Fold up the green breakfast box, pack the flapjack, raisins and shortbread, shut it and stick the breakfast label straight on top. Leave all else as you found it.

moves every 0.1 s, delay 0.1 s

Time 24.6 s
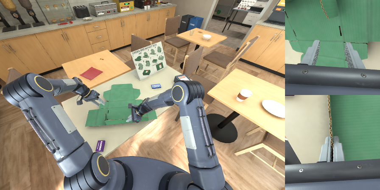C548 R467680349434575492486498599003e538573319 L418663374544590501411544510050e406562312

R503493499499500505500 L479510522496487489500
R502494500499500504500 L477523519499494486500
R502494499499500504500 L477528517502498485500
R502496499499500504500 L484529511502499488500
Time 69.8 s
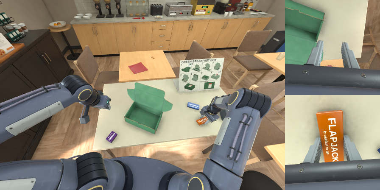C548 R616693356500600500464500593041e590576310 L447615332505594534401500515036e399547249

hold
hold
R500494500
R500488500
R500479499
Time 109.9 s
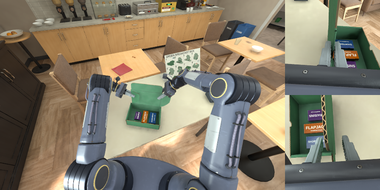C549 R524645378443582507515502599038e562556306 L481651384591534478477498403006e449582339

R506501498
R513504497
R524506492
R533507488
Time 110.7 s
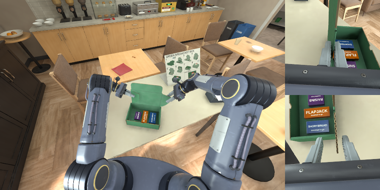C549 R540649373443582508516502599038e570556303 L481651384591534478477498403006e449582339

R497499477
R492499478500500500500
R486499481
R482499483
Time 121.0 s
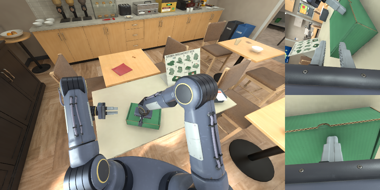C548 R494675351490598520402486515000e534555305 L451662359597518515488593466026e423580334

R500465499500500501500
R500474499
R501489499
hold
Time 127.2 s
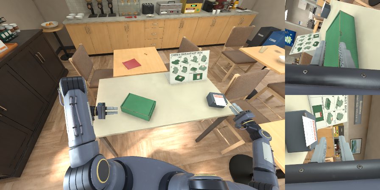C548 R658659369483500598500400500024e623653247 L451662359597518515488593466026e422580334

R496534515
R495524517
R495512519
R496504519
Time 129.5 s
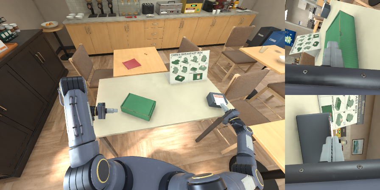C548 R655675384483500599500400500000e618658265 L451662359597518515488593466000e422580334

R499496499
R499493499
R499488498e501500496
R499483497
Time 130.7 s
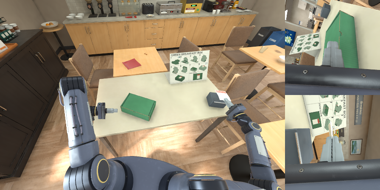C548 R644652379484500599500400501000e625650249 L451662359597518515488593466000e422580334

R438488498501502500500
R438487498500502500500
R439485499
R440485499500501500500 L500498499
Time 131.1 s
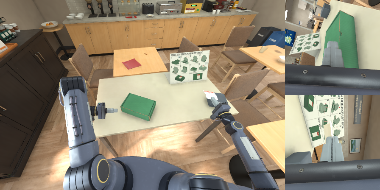C548 R618648378488500599500400500000e625649242 L451662359597518515488593466000e422580334

R439485499501502500500 L504482493502503505500
R439485498e508478520 L510461486504507512500
R442486498500502500500e508476527 L515449483505508516500
R442486498500502500500e504481535 L517448483505509517500
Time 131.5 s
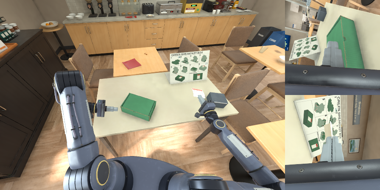C548 R592642378490500599500400500000e629641246 L454652355595529510475592471000e426570329

R441488499500502499500e499489541 L518449486505509517500
R439488499500502499500e494495548 L521448488505509517500
R440490498500502500500e488502551 L524450491504509517500
R439491498500502500500e481507556 L526451494504509517500
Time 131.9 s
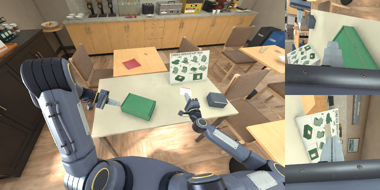C548 R567637378493500600500400500000e629635263 L462630350586551501450584481000e436544307

R438493499500502500500e473511560 L531452499505510517500
R440496499500503500500e467515559 L534458503505509516500
R438499499e457517559 L540464512505509516500
R440502499500502500500e453518553 L542474519505509516500
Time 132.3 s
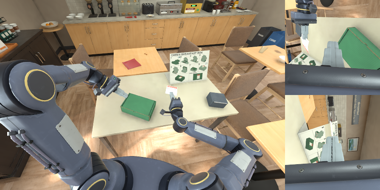C548 R541635377496500600500400500000e618640287 L475611351570571495428570495000e439533285

R441506499500502500500e447519548 L544488527505509516500
R441510498500502500500e445511544 L540503534505509516500
R440515498500502500500e443498544 L534519539505509517500
R442519498500502500500e442487541 L525530542505509516500
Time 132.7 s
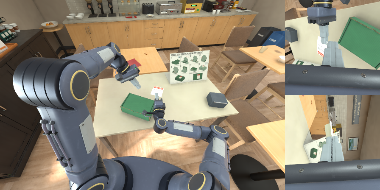C548 R516639377499500600500400500000e596647308 L493608364549587493414550510000e454535291

R445524498500502500500e443485535 L514539540505508516500
R446529498500502500500e441491527 L505545539505508516500
R452534498500502500500e443496518 L497547536505508516500
R455538498500502500500e444496513 L491550535506509517500
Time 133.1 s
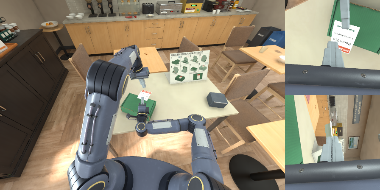C548 R493650376502500600500400500000e572642323 L498625381526596494407527524000e473547307

R471527498e463499506 L486550531506509517500
R489511498e487502501 L482549528505508516500
L486533518504506511500
L493513507
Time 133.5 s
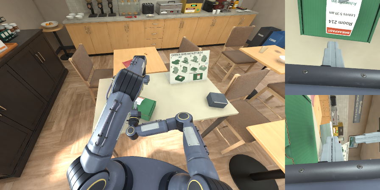C549 R483660376504500600500400500000e556642326 L493646394502600498407502537000e483563319

hold
hold
hold
hold
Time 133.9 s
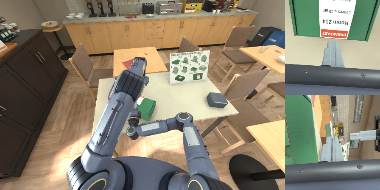C548 R483659376504500600500400500000e556642326 L492648395500600500408500538000e484565320

hold
R501499500 L499499499
hold
hold
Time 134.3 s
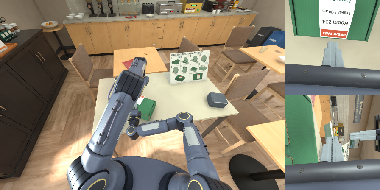C548 R483659376504500600500400500000e556642326 L491648395500600500407500538000e484565320

hold
R500512497e494495502 L500512497
R500523495e491497502 L501525496
R500522496 L501532497
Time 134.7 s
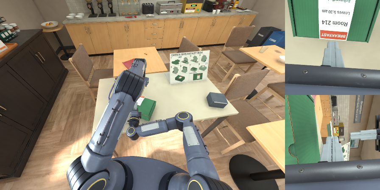C548 R483663376504500600500400500000e556641326 L491651395500600500407500538000e484565321

R500517497 L500533498
R500509498 L500533499
R500504498 L500532499
R500501499 L500528499
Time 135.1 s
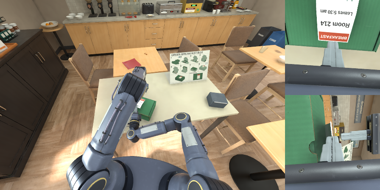C548 R483669375504500600500400500000e554642326 L492665394500600500407500538000e486570323

L501521499
L500515499
L500510498
L500506499
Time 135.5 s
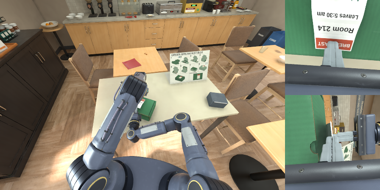C548 R483669375504500600500400500000e554643325 L491674394500600500407500538000e486575326

L500504499
hold
hold
R500498498500500500514
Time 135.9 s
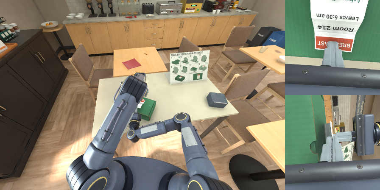C548 R483669375504500600500400500000e554643326 L492675394500600500407500538000e486576327

hold
R499497498
R499496497
R499497497 L500503499
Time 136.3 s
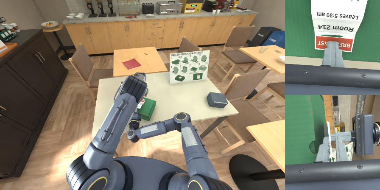C548 R483669375504500600500400500014e554643326 L492675395500600500407500538000e486576327

R499497496
R497498492
R495497487
R497498485
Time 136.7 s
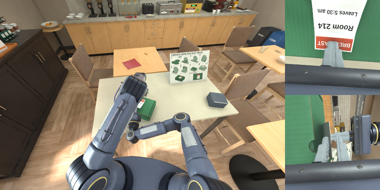C548 R482668373504500600500400500014e553643326 L492675395500600500407500538000e486576327

R501497484
R513494483
R526489484
R536481486
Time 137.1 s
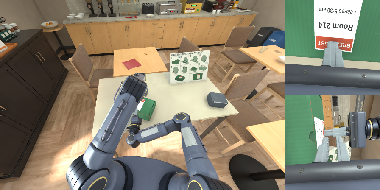C548 R485666366504500600500400500014e554643326 L492675395501600500407500538000e487576327

R540474488
R538469490 L500503499
R533468492
R519478495
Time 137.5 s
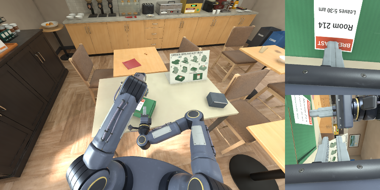C548 R501655361503501600500400501014e569636326 L491675395500600500407500538000e486576327

hold
hold
hold
hold
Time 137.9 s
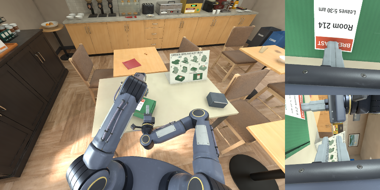C548 R504652361504500600500400500014e574632325 L492675395500600500407500538000e486576327

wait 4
L500498498
L499494496
L496493490e503491493
L493495484
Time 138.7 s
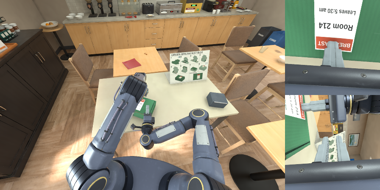C549 R504652360504500600500400500014e573632325 L491674394500600500407500538000e486575326

L495503487
L498509494
L499508498
hold
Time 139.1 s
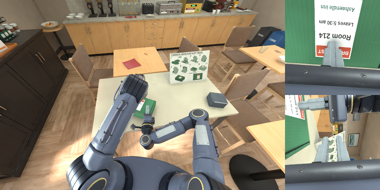C548 R504652360504500600500400500014e573632325 L490675390500600500407500538000e487573324

L499498498
L498494496
L495493489
L493496482
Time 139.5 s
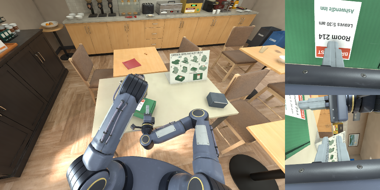C549 R504652360504500600500400500014e573632325 L489674388500600500407500538000e487572323

L495503486
L498509493
L499508498
hold
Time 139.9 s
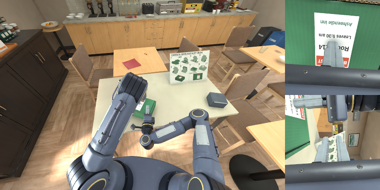C548 R504652361504500600500400500014e573632325 L488675384500600500408500538000e487569322

L499498498
L498494496
L495493489
L493496483
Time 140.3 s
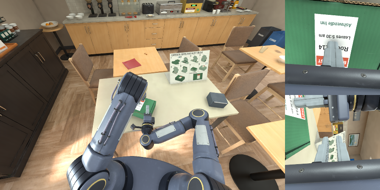C548 R504652360504500600500400500014e573632325 L487674383500600500407500538000e486568321

L494504486
L498509493
L499508498
L500503499
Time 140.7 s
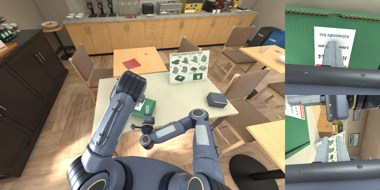C548 R504652361504500600500400500014e573632325 L485675379500600500407500538000e486565320

L500498498
L499494496
L496493490e502493493
L493496484
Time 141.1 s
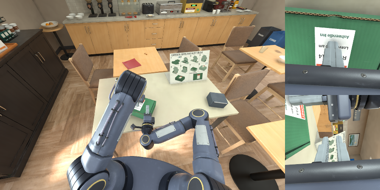C548 R504652360504500600500400500014e573632325 L485674378500600500407500538000e485564319

L495504486
L498509493
L499508498
L499504499
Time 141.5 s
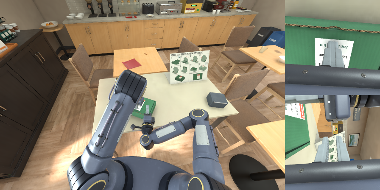C548 R504652361504500600500400500014e573632325 L483676374500600500408500538000e486562317

hold
hold
R522488503500500500526 L499497499500500500540
R545476507 L499488499
R558470508e564467474 L500471500
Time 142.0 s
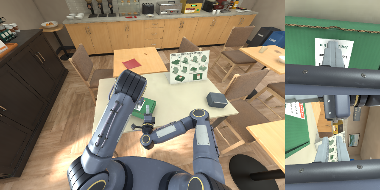C548 R507651361504500600500400500014e577630324 L483676374501600500408501538000e486562317

R553473506 L497459500
R533483503 L479463508
R511493501 L459474517
L447482523e474500515
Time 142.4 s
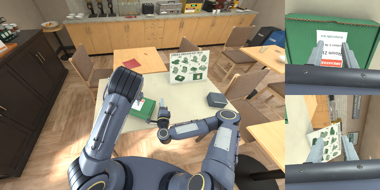C548 R527640364504500600500400500040e598618314 L480662375501600501408500538040e481555313

L447482522e475502515
L448481521
L448481521
L449482521
